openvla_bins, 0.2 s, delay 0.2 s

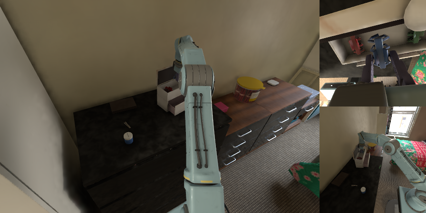R 104 -159 889, -7 68 73, 79 -41 46, 33. Camera 618, 0 -78 -63

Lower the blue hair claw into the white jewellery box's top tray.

128 128 128 128 128 128 5
